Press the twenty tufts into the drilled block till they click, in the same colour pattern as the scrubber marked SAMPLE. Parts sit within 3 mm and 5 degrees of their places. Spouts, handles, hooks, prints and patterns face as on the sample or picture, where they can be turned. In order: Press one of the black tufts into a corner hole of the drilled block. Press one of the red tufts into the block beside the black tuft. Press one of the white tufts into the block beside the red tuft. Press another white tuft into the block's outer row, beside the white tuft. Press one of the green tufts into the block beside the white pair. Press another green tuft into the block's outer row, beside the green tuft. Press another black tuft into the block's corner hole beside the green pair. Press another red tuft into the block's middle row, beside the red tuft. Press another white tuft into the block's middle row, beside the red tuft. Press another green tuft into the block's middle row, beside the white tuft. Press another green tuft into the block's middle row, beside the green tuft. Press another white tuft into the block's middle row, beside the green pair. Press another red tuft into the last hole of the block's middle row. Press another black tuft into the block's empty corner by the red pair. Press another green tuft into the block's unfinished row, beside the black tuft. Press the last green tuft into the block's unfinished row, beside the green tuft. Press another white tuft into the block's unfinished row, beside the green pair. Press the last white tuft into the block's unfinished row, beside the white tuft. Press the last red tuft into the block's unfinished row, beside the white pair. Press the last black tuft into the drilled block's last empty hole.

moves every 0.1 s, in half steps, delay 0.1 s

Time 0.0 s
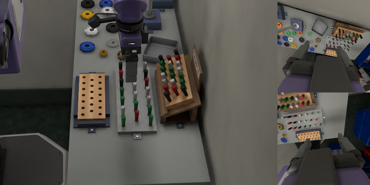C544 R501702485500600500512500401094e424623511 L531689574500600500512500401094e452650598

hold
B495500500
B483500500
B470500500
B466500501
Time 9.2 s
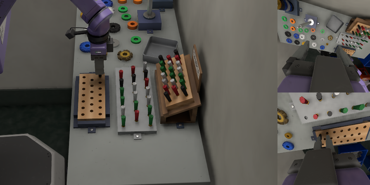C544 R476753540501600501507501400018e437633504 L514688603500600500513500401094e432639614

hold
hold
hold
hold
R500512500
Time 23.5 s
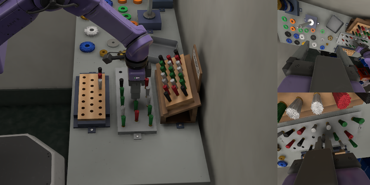C544 R506760518500600500507500400012e453645490 L515689603500600500513500401094e432639614

R498484500
R498456500
R486428501
R464414504
R438424507
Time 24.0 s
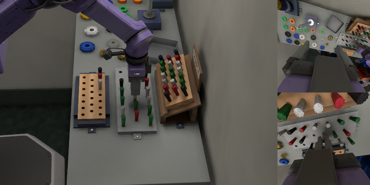C544 R505752518501600500507500400012e448639489 L515689603500600500513500401094e432639614

R420448509
R410480511e447458494
R406512510
R408534512
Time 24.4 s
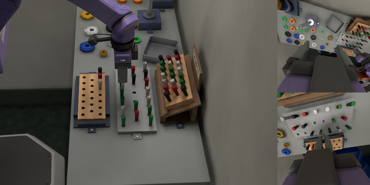C544 R492744520501600500507500400012e438631488 L515689603500600500513500401094e432639614

R416544510
R436538507
R462524503
hold
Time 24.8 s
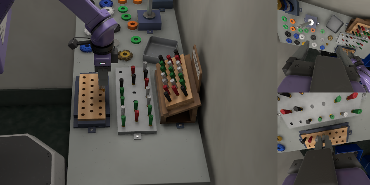C544 R478750521501600500507500400012e435629492 L515689603500600500513500401094e432639614

hold
hold
hold
R502508500
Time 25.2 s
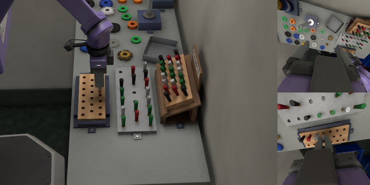C544 R477751521500600500507500400012e435629492 L515689603500600500513500401094e432639614

R502518500
R502532500
R502536500
R500528500
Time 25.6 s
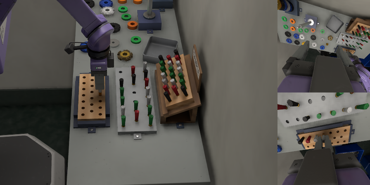C544 R478755521500600500507500400012e438632493 L515689603500600500513500401094e432639614

R500514500
hold
hold
hold
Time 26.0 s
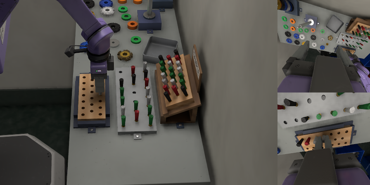C544 R477757521500600500507500400012e439632494 L515688603500600500513500401094e432639614

R500504500500500502510
R500504500500500500506
R500498500
R500476498500500500500
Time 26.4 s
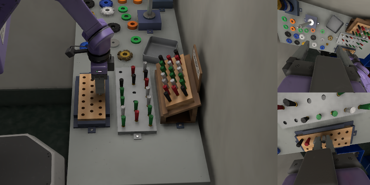C544 R478757521500600500507500400018e439632494 L515689603500600500513500401094e432639614

R500456498
R501460485
R500482475
R500508475
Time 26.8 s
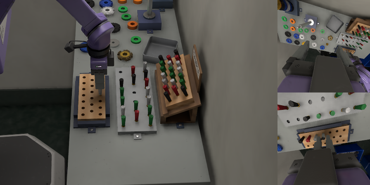C544 R478751520500600500507500400018e436630491 L515689603500600500513500401094e432639614

R501522487
R499530496
R500528500
R500528500
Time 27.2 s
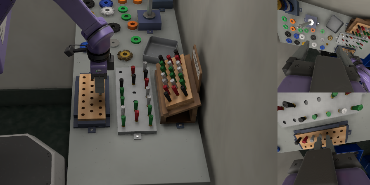C544 R478753518501600500507500400018e437630490 L514688603500600500513500401094e432639614

hold
hold
hold
hold
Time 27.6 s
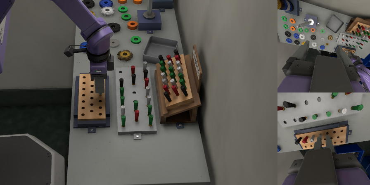C544 R478753518501600501507501400018e437631490 L514688603500600500513500401094e432639614

R500510500
R503492497
R527480483
R554468467498500500509
R579468450
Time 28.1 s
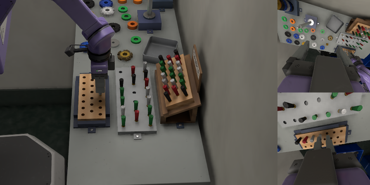C544 R480752517500600500507500400018e437630488 L515689603500600500513500401094e432639614

R593478441
R604490434e541532455
R606500434e546542458
R606508434e548548462
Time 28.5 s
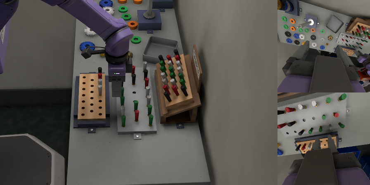C544 R496748507499600500507500400028e443635480 L515689603500600500513500401094e432639614

R602518437e550554470
R595528440e552560475
R583540450
R556552466
